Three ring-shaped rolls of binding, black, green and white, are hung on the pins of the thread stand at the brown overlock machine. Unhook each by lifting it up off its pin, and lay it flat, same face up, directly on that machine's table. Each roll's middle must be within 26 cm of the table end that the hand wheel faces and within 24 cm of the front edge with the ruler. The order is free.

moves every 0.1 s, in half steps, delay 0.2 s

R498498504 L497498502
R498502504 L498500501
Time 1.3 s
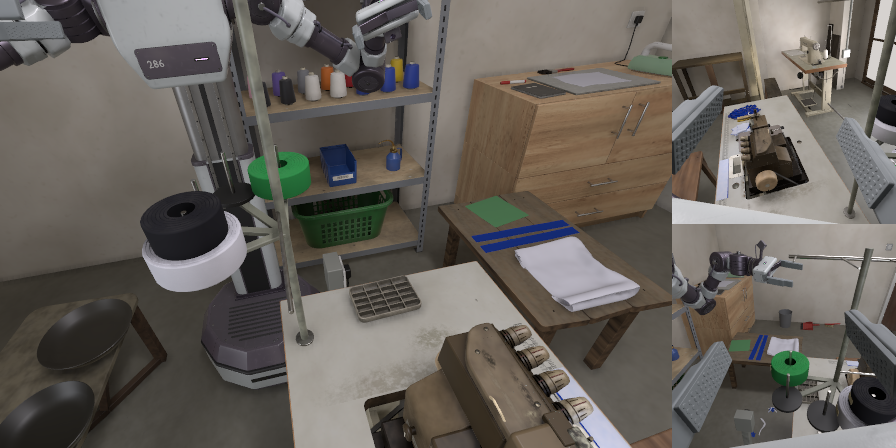C536 R400508383595507530531473409104e298535405 L522521408496507400406533506104e521559521

R498508501e502508499 L500508503e502508499
R498518501e503518498 L498516504e502520499
R498526501e503528498 L498526504e503528498
R498534504e502536499 L498534501e503536498
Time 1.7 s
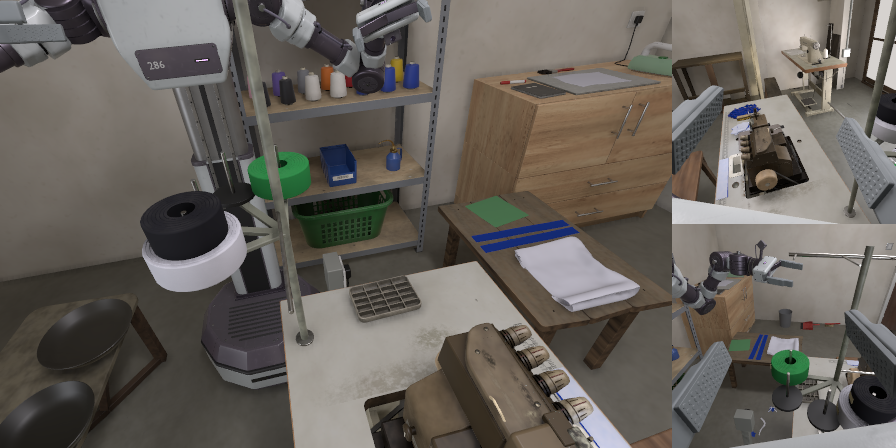C536 R400510383595507530531473409104e298536406 L522522408496507400406533506104e521560521

R498542504e502542499 L498542501e500542497
R497548502e501546502 L498548501e496548498
R498550501e501544502 L500548503e494550499
R500546503e500542500 L498544504e497546500
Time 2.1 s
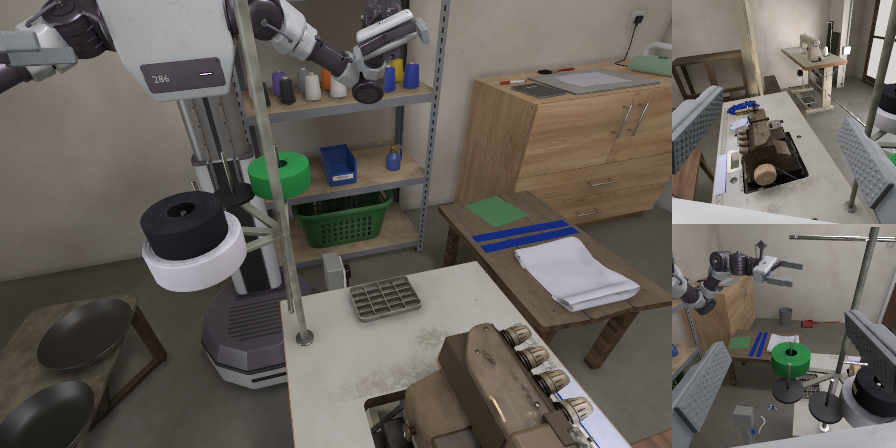C536 R400519383595507530531473409104e298546406 L522532408496507400406533506104e520571521

R498538504e502540499 L497538502e502540499
R498538504e502540499 L497540502e502540499
R498540501e502540499 L500540503e502542499
R498540501e502540499 L500538503e503540498
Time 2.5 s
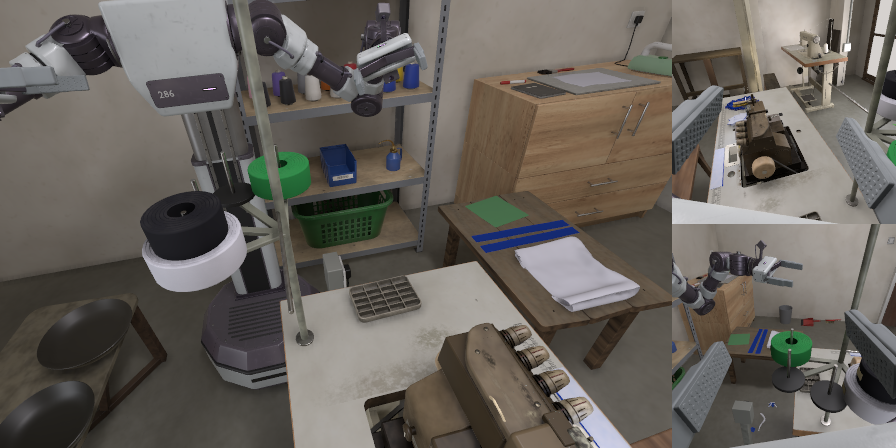C536 R400529383595507530531473409104e298555406 L522542408496507400406533506104e520580521

R498540501e502542499 L498540501e503540498
R498542504e502542499 L498542501e502542499
R498540504e502542499 L497540502e502542499
R498540501e502542499 L498538504e500542497
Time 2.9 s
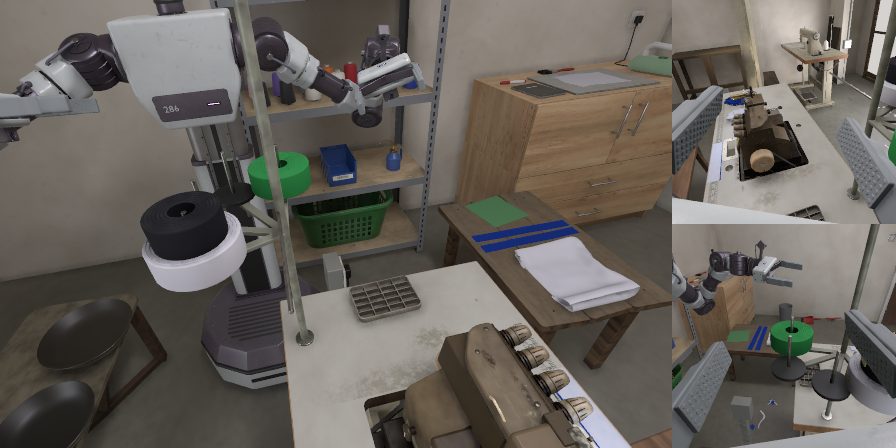C536 R400539383595507530531473409104e298564406 L522551408496507400406533506104e520589521

R498540501e502540499 L500538503e502540499
R500538503e502538499 L498536501e503538498
R498534504e502538499 L498536501e503536498
R497538502e502540499 L500538503e502540499
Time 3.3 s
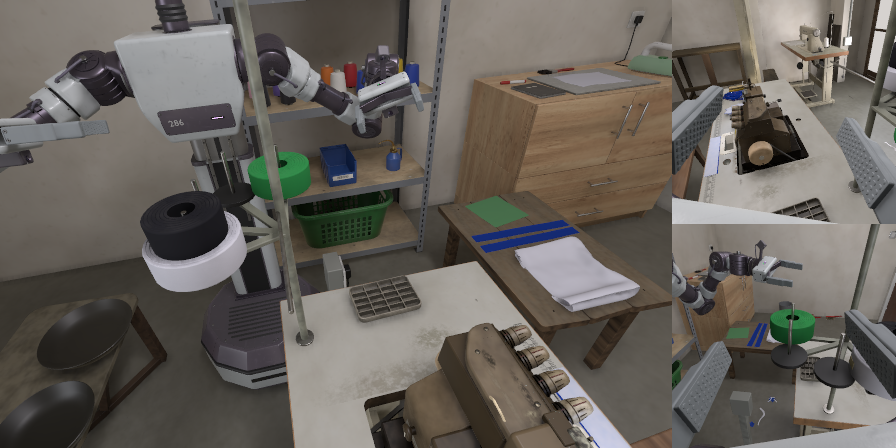C536 R400547383595507530531473409104e298573406 L522560408496507400406533506104e520598521

R498540501e502540499 L498540504e502540499
R500542503e502542499 L497540502e502542499
R500538503e502540499 L498538501e503540498
R498538501e502540499 L498538501e503540498
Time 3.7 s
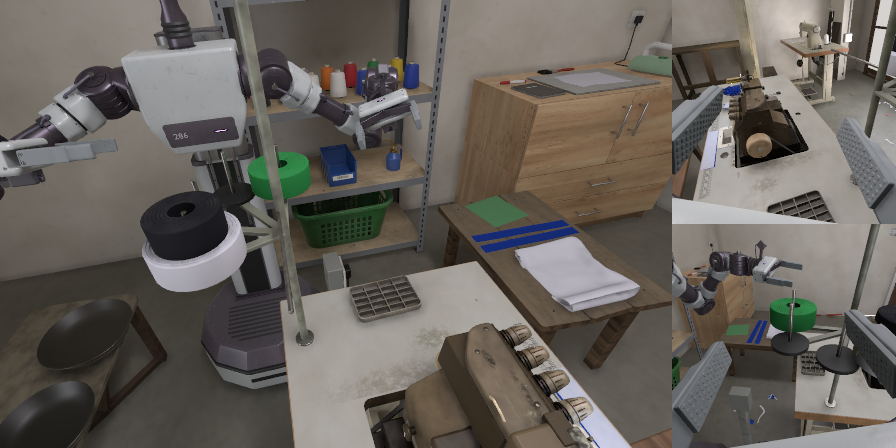C536 R400556383595507530531473409104e298582406 L522569409496507400406533506104e520607521

R497542502e502542499 L500542503e500544497
R497542502e502542499 L498540501e500542497
R500542503e502542499 L498540501e502540499
R500538503e502540499 L497538502e503538500
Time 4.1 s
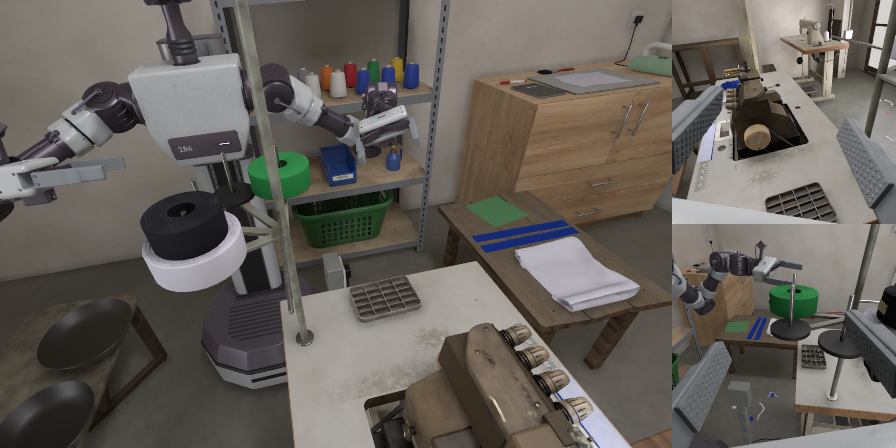C536 R400565383595507530531473409104e298591406 L522577408496507400406533506104e520616521

R500532503e502538496 L500532503e506534498
R498522501e503530495 L500522503e510526497
R498514501e502520496 L500514503e508518497
hold
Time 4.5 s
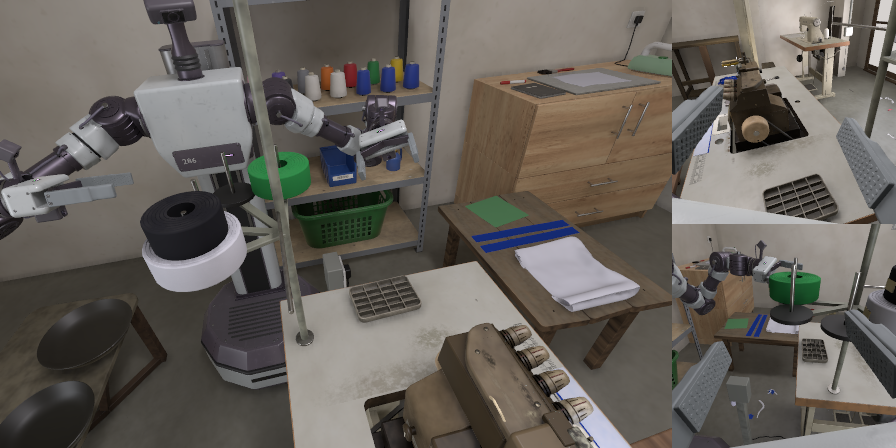C536 R400572383595507530531473409104e298599405 L522585408496507400406533506104e521624521

hold
R498500504
hold
hold
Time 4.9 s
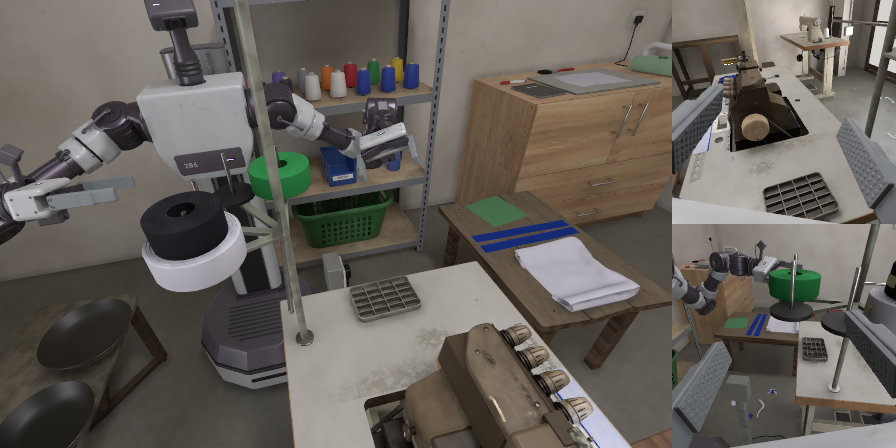C536 R400573383595507530531473409104e298600405 L522585409496507400406533506104e521624521

R482528496 L490514477504502502460
R464556493 L482528451509504505460
R454572490 L474538431515506506460
R453574492 L468542421521508507460
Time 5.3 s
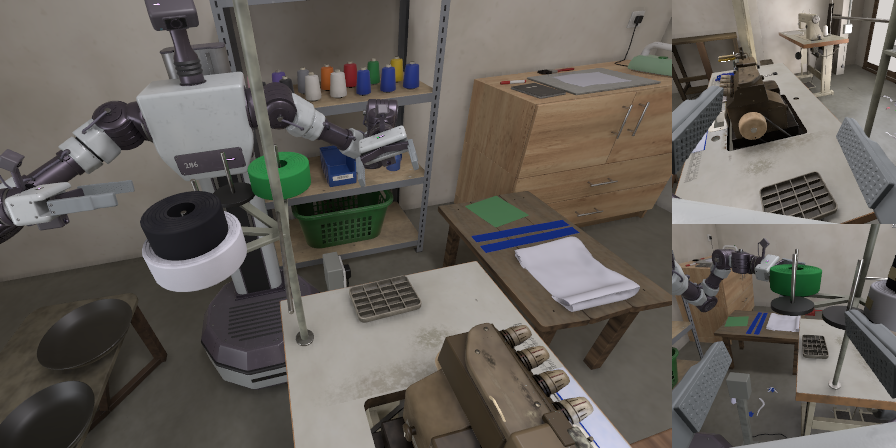C536 R397579382595507530531473409104e295601408 L521588403494510401405531509100e523623518

R462560494 L465536423525508506500
R475540497 L466528430527508505500
R484524500 L469518445524508504500
R491512502 L475510459520508502500
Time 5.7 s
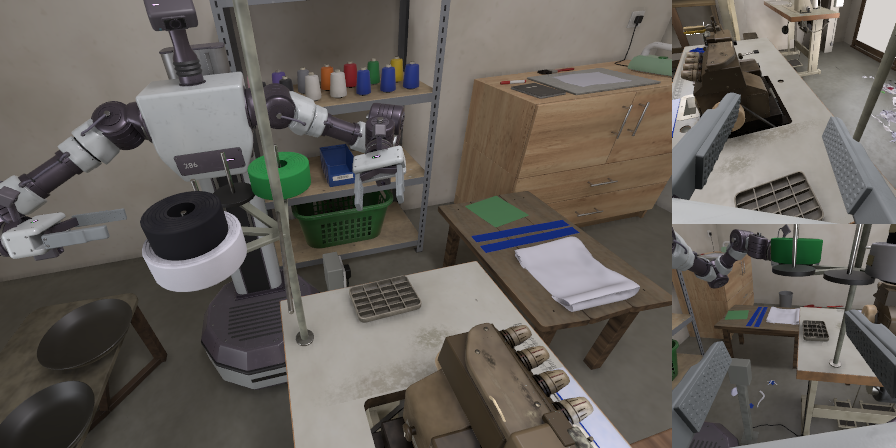C536 R389592380595507530531473409104e290603414 L513596386488527404405525519065e535608506

R495504504 L481502472517506502500
L484496480516504500500
L484490482513506500500
L482486484513508500500
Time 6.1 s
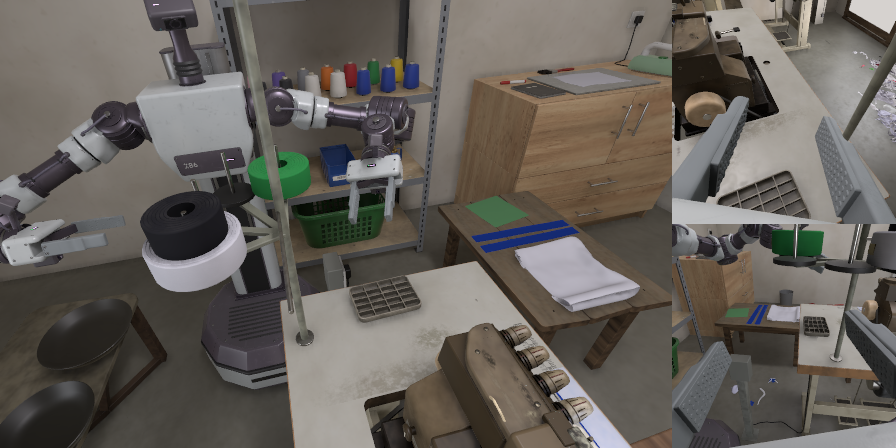C536 R388593380595507530531473409104e289603415 L509598379483539409406520526060e541591498

L477478480514508502500
L470466478512510503500
L463448478510514503500
L458430485508516504500e493456424
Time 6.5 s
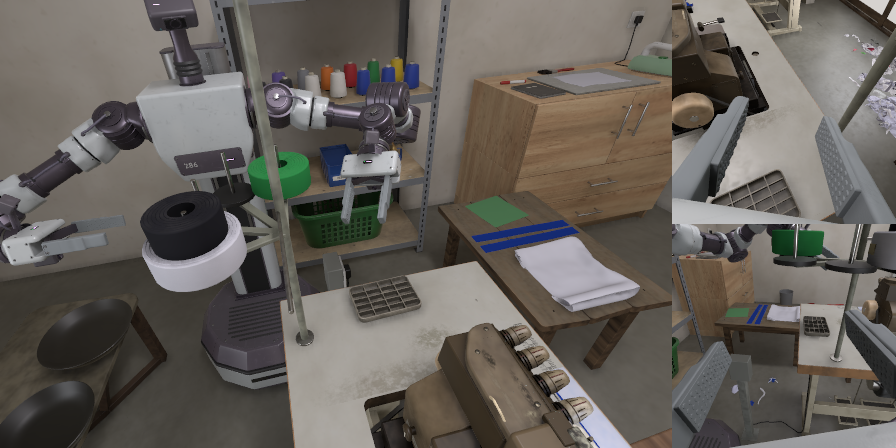C536 R388593380595507530531473409104e289602415 L504593374477547415407516534060e541589483

L453414496507518505500e497434444
L453408512505518506500e498426466
L449410532506518508500e499428483
L447418552508518507500e500428500
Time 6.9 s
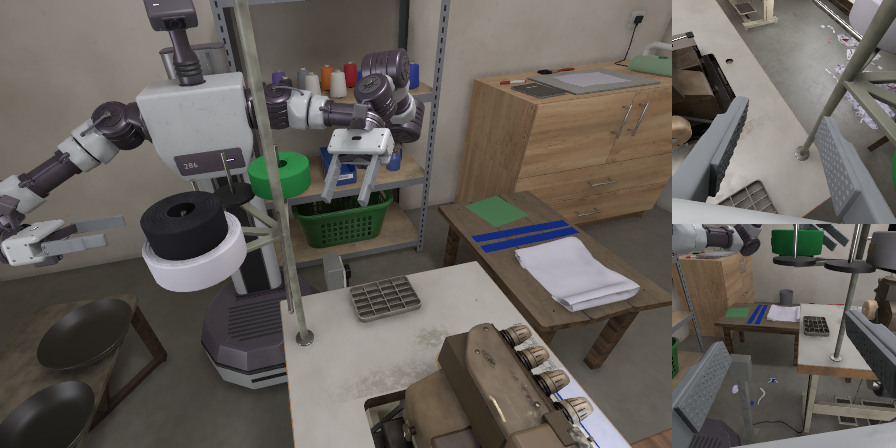C536 R388593380595507530531473409104e289602415 L495577372465551421412510546060e540577471

L445440566512518506500e501434514
L444462572514518504500e500446520
L454490552511514501500e500466516
L469510525507508499500e501486507
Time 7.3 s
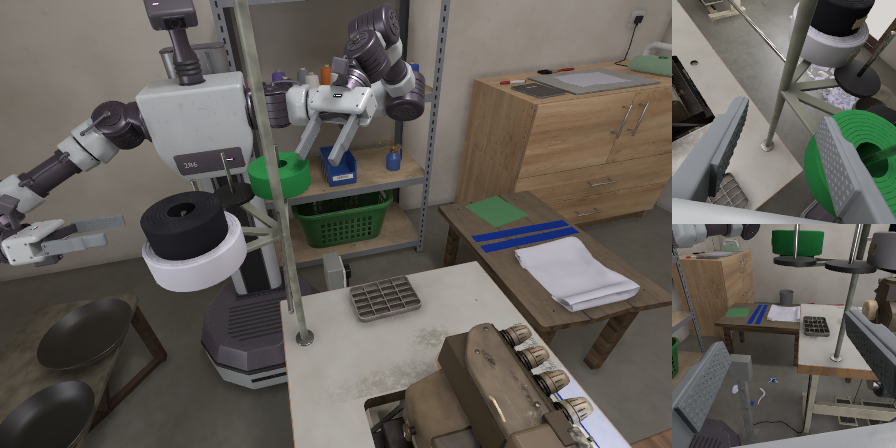C536 R388593380595507530531473409104e289602415 L483564385453555431418502557060e540563473

L481516508e500498500
L487510500
L494506499
hold
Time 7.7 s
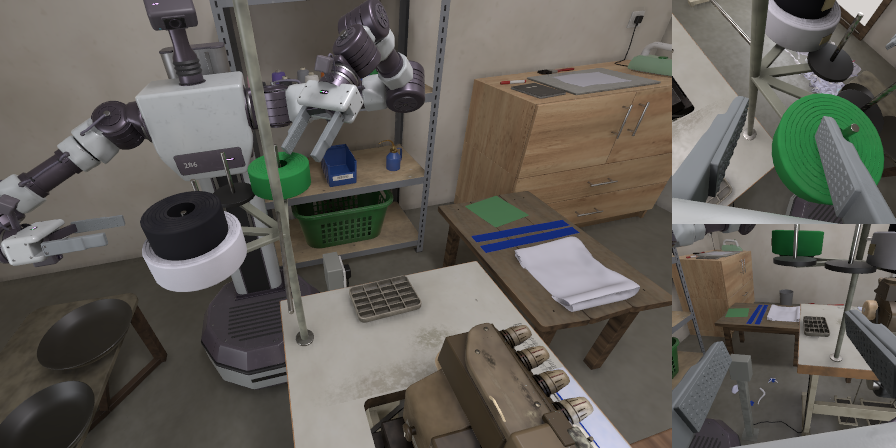C536 R388593380595507530531473409104e289602415 L479567388451558435420500560060e540561474

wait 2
L500498503
hold
L499496506
R498498504
hold
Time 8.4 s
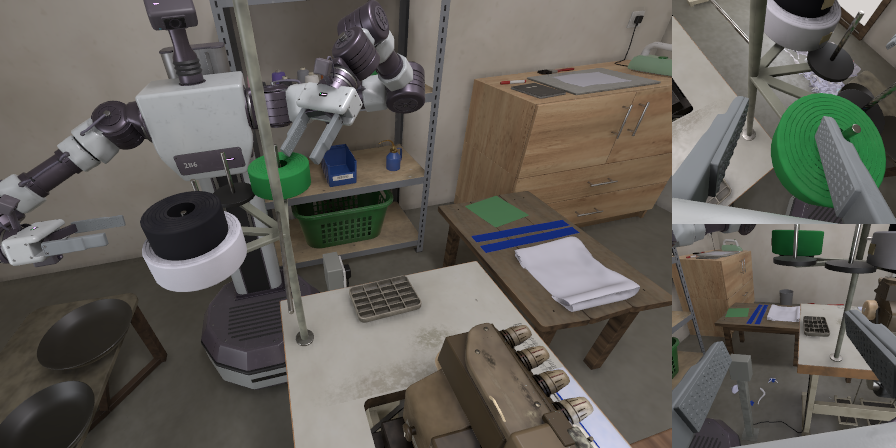C536 R388593380595507530531473409104e289602415 L478567388451558435420500560060e540562474

hold
hold
L492512499
L485524497
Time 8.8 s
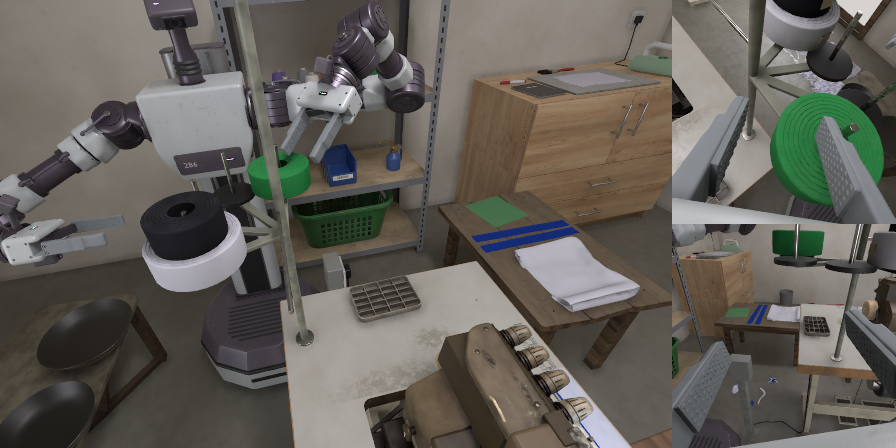C536 R388593380595507530531473409104e289602415 L478567388451558435420500560060e540562474

L486526498
L494522502
L504512499
L513506494
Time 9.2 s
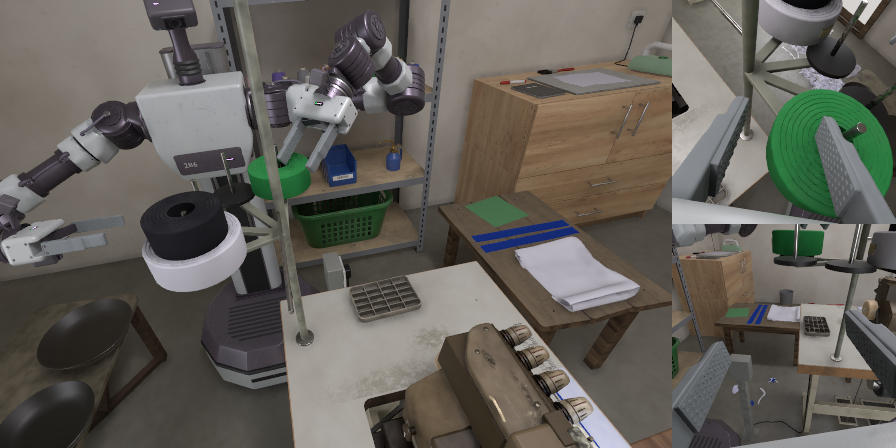C536 R388593380595507530531473409104e289602415 L476572387451557435420500560059e541564475

L518506491
L517504489502500499500
L508498494
L497490502
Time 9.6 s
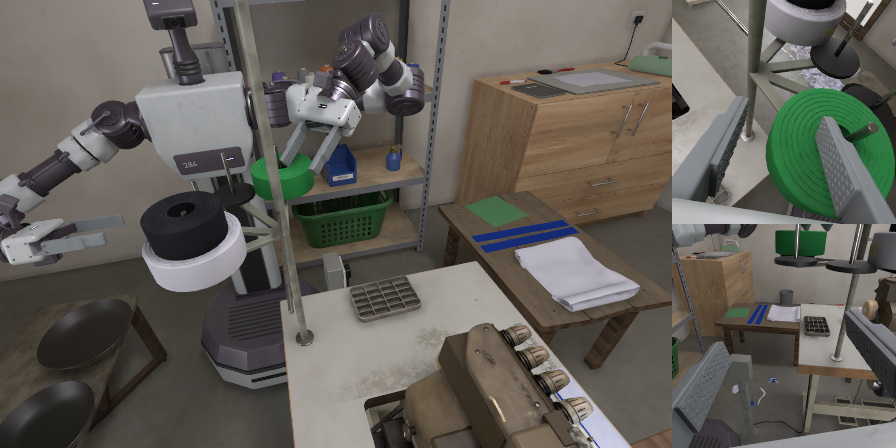C536 R388593380595507530531473409104e289602415 L478572386450557435421500561060e541564475

L483492511
L472498517
L479514512
R500498503 L490524503
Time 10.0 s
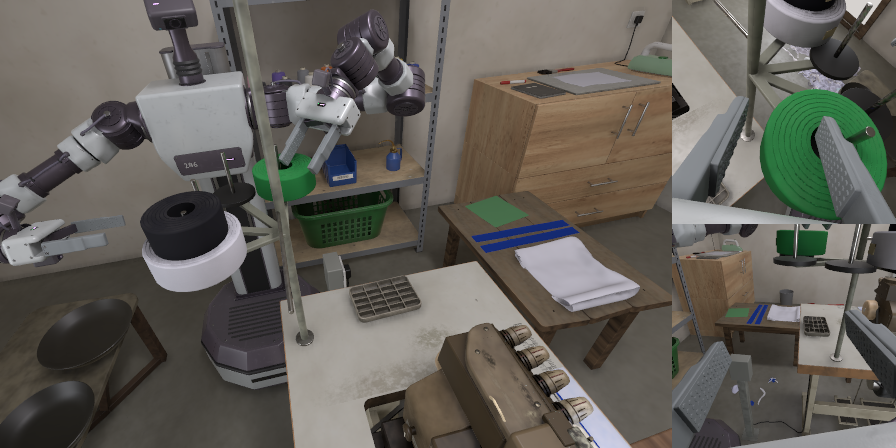C536 R388593380595507530531473409104e289602415 L476571387451558435420500560060e540564474

L497520500
hold
hold
L500498503500500500465
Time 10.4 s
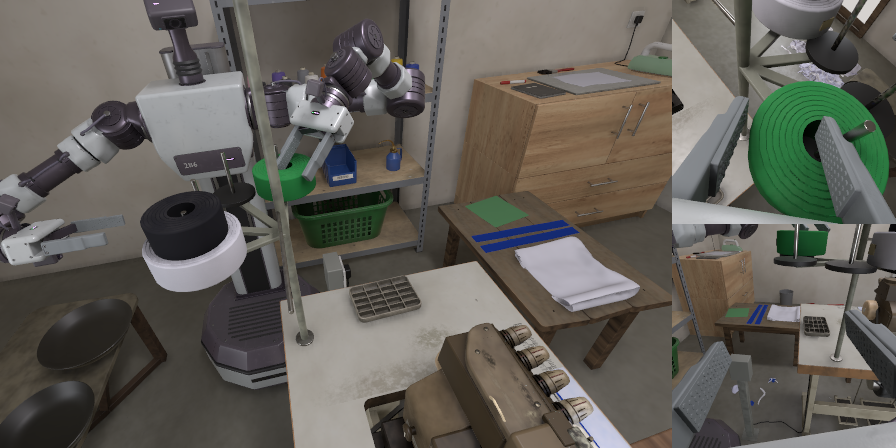C536 R388593380595507530531473409104e289602415 L474575387451558435420500561060e541565474

hold
hold
hold
hold
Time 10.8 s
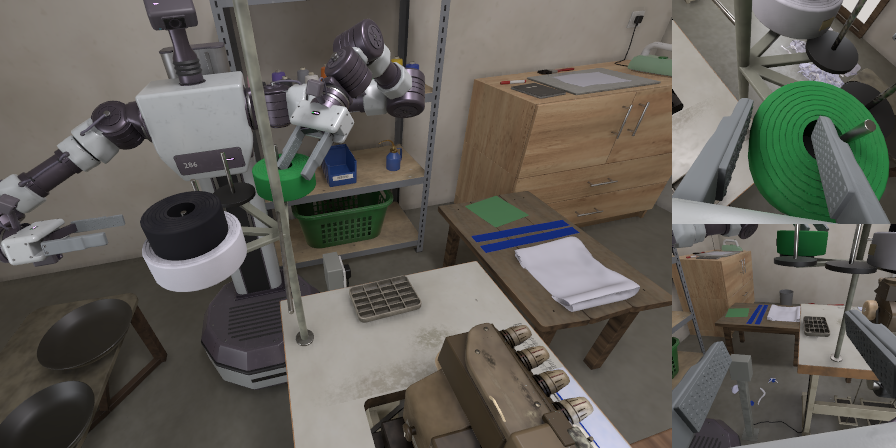C536 R388593380595507530531473409104e289602415 L474575387451558435420500560046e541565474

hold
hold
hold
hold
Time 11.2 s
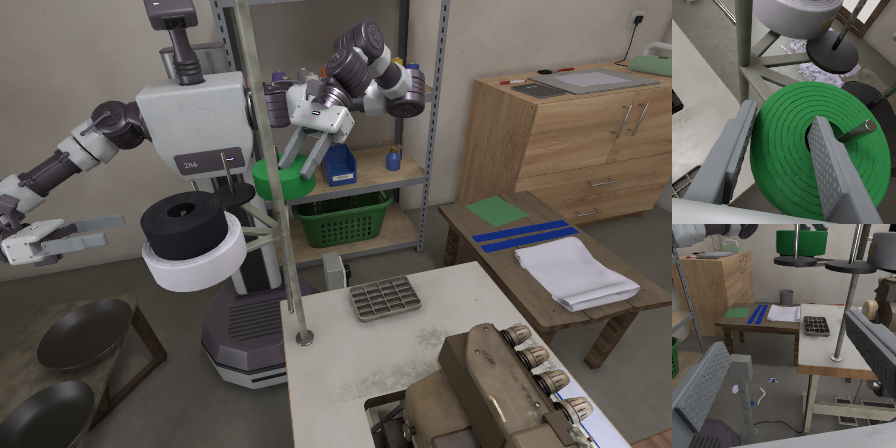C536 R388593380595507530531473409104e289602415 L474575387451558435420500561045e541565474

hold
L495472504
L494444505
L494416505e489446483
L498402504e485428491
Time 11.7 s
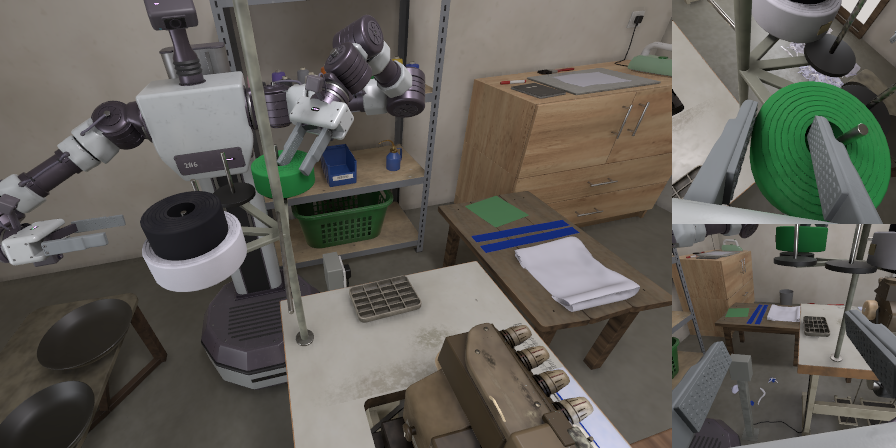C536 R388593380595507530531473409104e289602415 L474570387450558435420500561045e540562472

L498408504e484432492
L500432503e486450496
L498458501e492470499
L501476502e496484501
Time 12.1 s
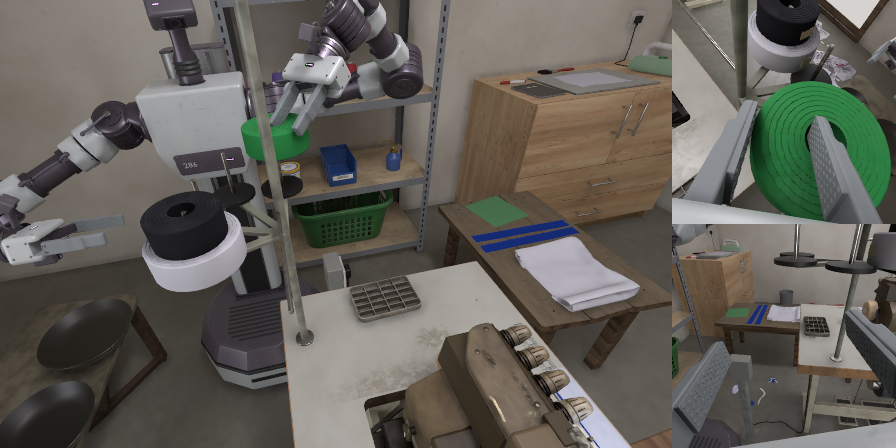C536 R388593380595507530531473409104e289602415 L474552387451558435420500561045e537549471

Le498494501
L500496503
hold
hold
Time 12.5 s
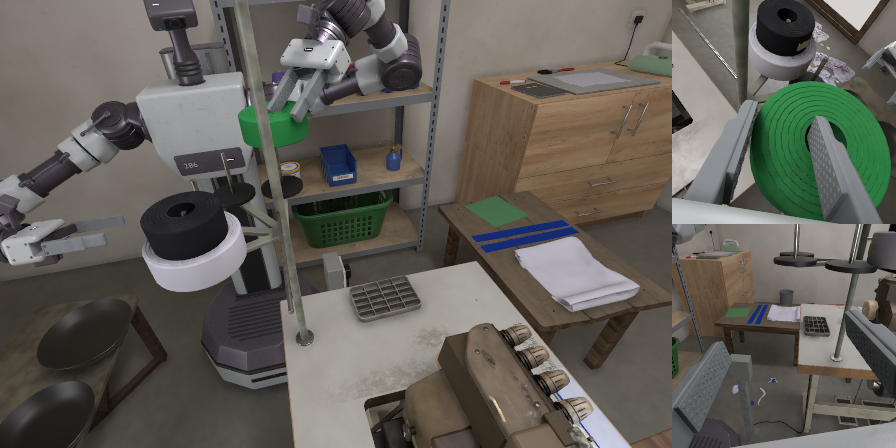C536 R388593380595507530531473409104e289602415 L474549387451558435420500561045e536546471

hold
L528500496498496501500e504500515
L558502490498490501500e508500532
L581508487498486501500e510504538
L592518481500482500500
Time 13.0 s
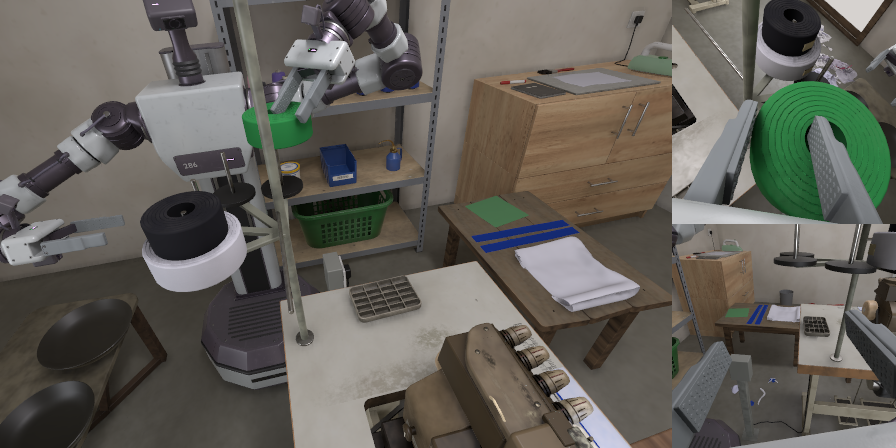C536 R388593380595507530531473409104e289602415 L480549386453557433418500558045e537546475

L598530476500480500500
L596540473500480500500
L595546471500478500500
L590552472500478500500
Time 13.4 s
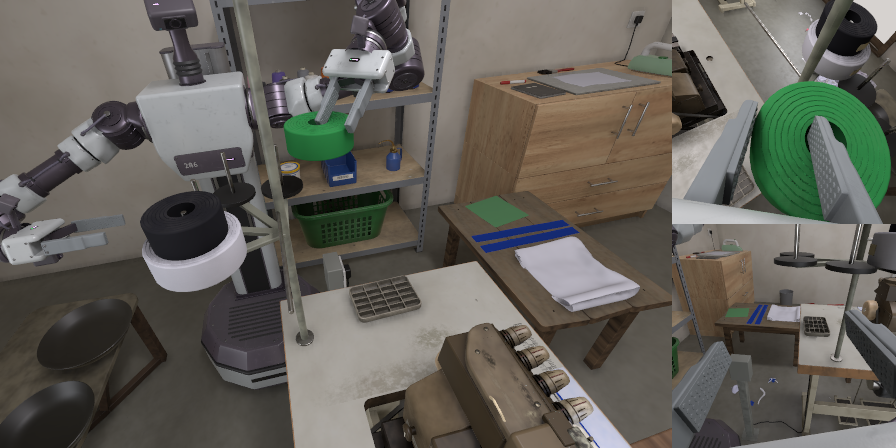C536 R388593380595507530531473409104e289602415 L500556380462557427412500547045e539550480

L587556472500478500500
L585558472500478500500
L585562472500480500500
L583562473500480500500
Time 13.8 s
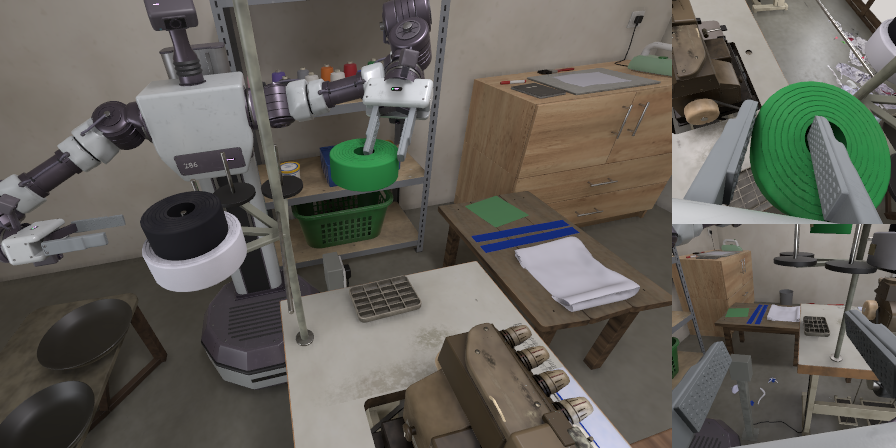C536 R388593380595507530531473409104e289602415 L519568374473558423405499532045e541556482

L581562474500480500500
L580564475497478500500
L581564477497478500500
L581564477500478500500
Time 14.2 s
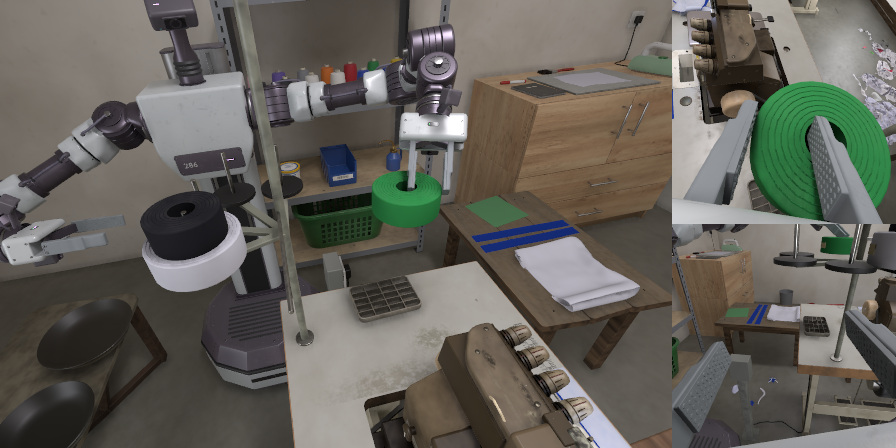C536 R388593380595507530531473409104e289602415 L538582368485557420402500518045e542562482

L581564477500478500500
L581564477499478498500
L582564478497478500500
L580562478498476501500
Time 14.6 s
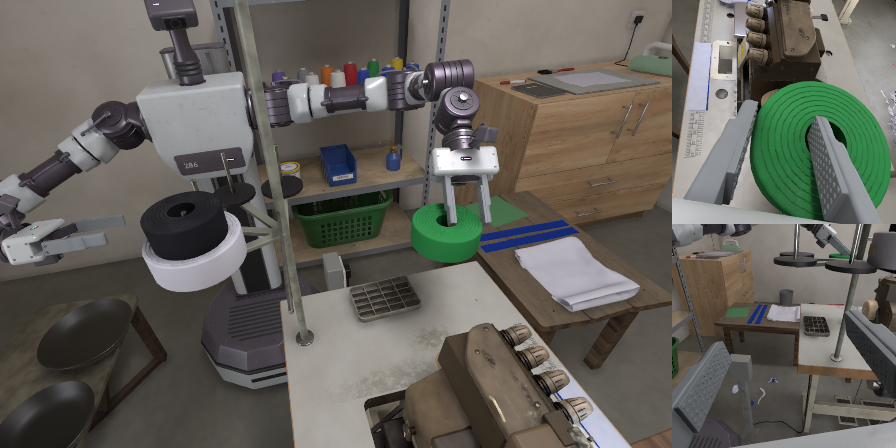C536 R388593380595507530531473409104e289602415 L556597363498558418400500502045e542566480

L580566478500476500500
L576568481500476500500
L570574483500478500500
L562578485500480500500
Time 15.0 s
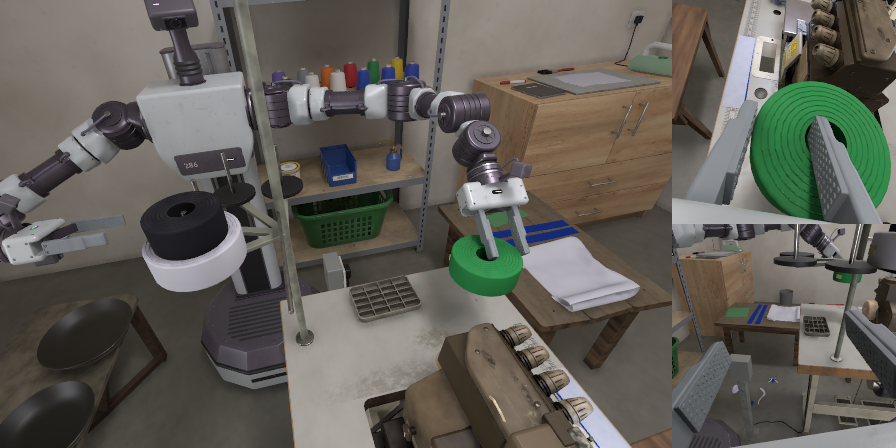C536 R388593380595507530531473409104e289602415 L574612358512558419401499485045e541571474

L549588487500484500500
L534592491497488500500
L519592495497492500500
L506582498
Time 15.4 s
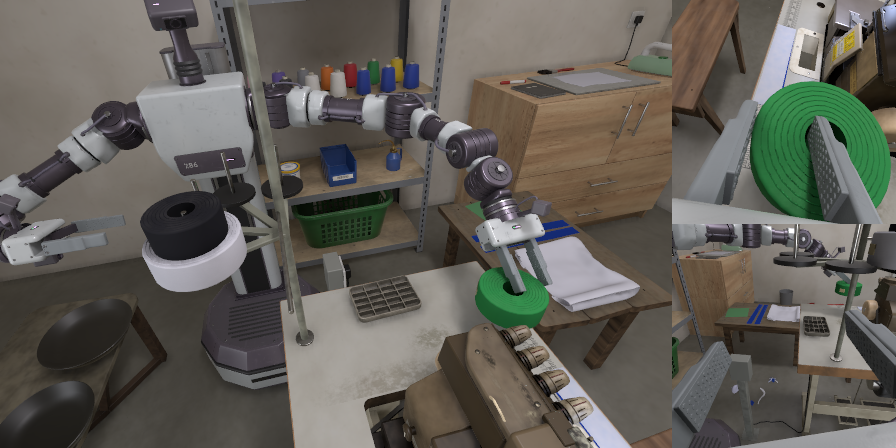C536 R388593380595507530531473409104e289602415 L586631355522558421404500473045e538579466

L497566500
L493550501
L496532501
L496520501
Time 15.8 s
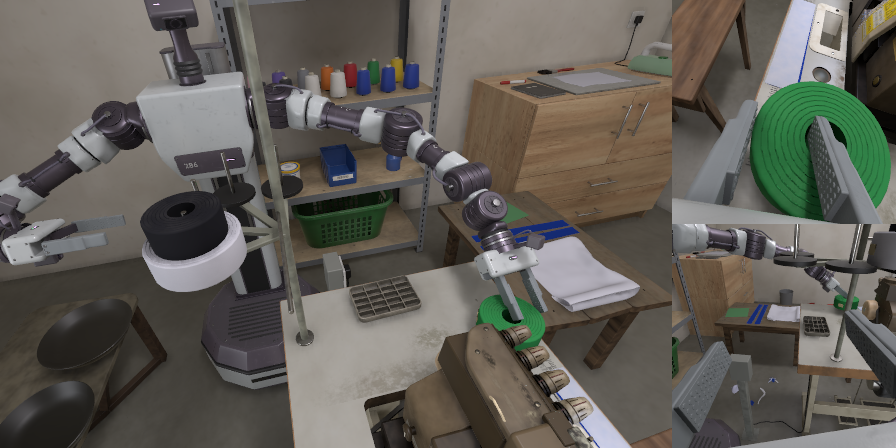C536 R388593380595507530531473409104e289602415 L587647355523557421404500472045e536587462

L496512501
L496508501
hold
hold
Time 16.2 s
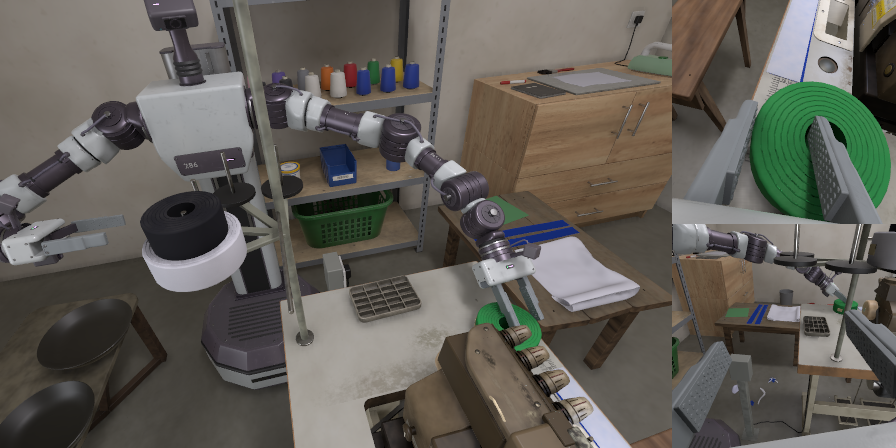C536 R388593380595507530531473409104e289602415 L587650355523557421404500472045e535589461

hold
L496504501500500500514
L497502502
hold
L497496500
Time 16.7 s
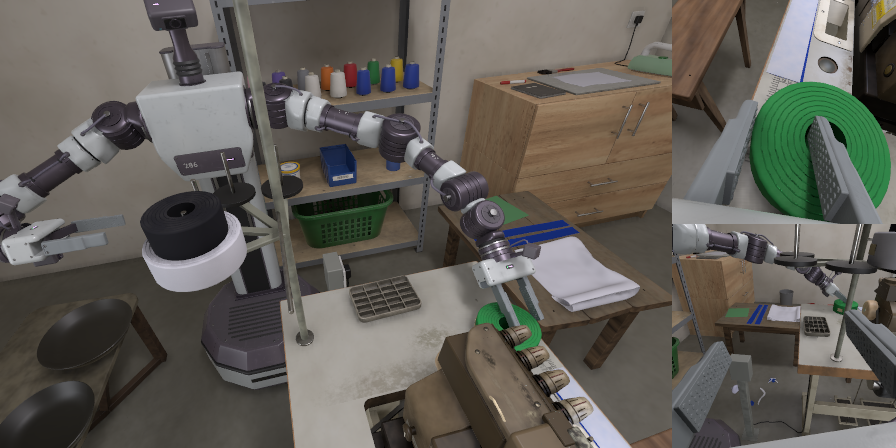C536 R388593380595507530531473409104e289602415 L587650355523557421404500472047e535589461

L494476502
L492452503500500500493e511468507
L484428505500504500500
L469412506503506500500
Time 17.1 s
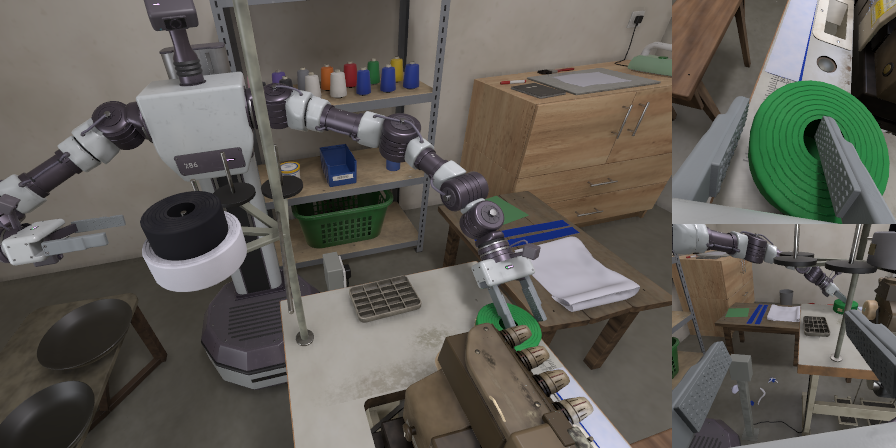C536 R388593380595507530531473409104e289602415 L587647355523557421404500472059e537586463

L455408510503510500500
L440408511503512500500
L430412512503514500500
L426418513503514500500
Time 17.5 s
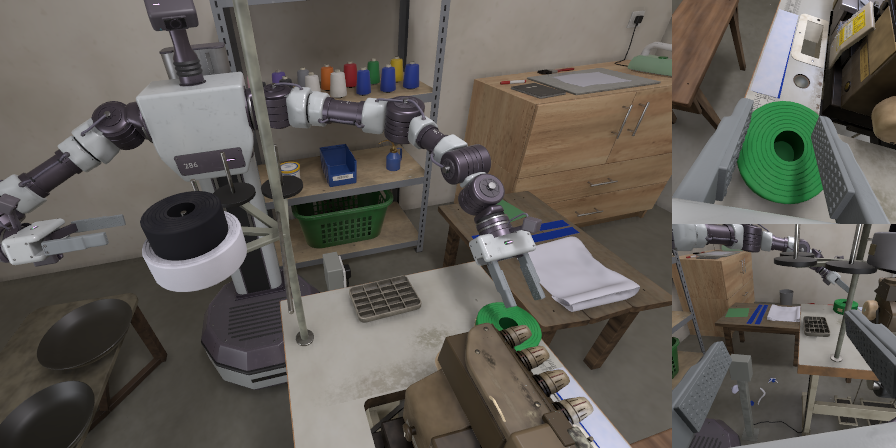C536 R388593380595507530531473409104e289602415 L579630356519558421403500477052e540576471

L419420513504514502500
L414424514504516502500
L413428515503516500500
L413432515503514500500
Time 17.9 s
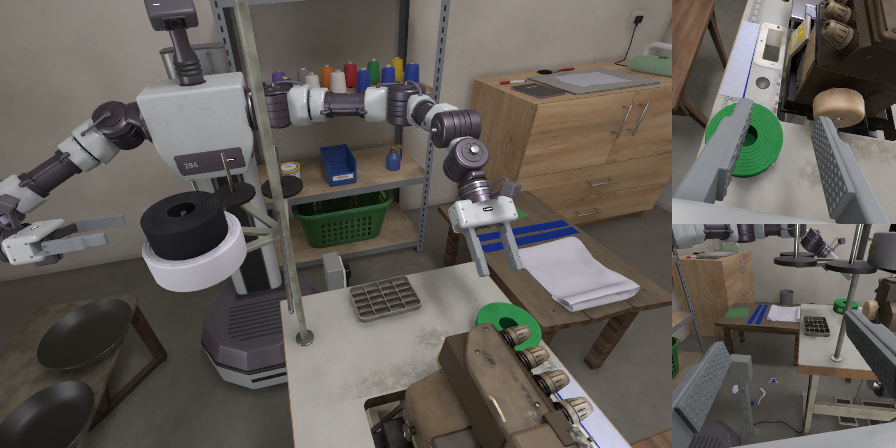C536 R388593380595507530531473409104e289602415 L563612359511560421401500487052e541570477

L410432515504512502500
L407432515504512502500
L406436516503512500500
L406438516503512500500
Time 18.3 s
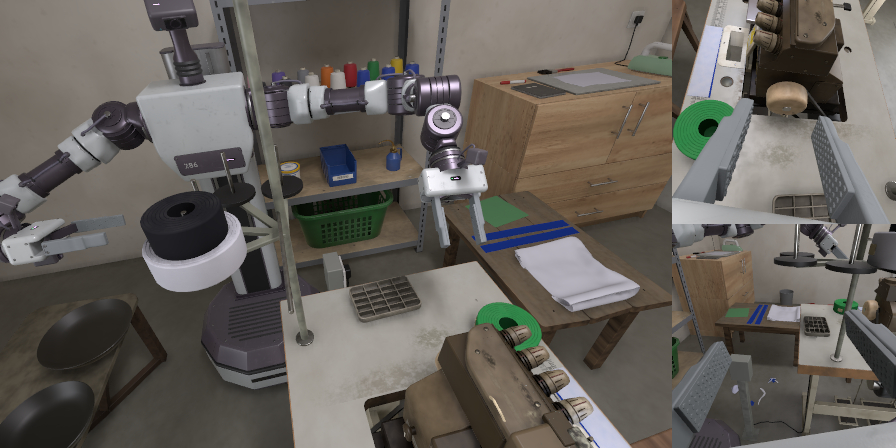C536 R388593380595507530531473409104e289602415 L547600362504561421400500495052e541566478

L404442514503510500500e492466481
L400444515503510500500
L400446515501510502500
L399448514500508500500
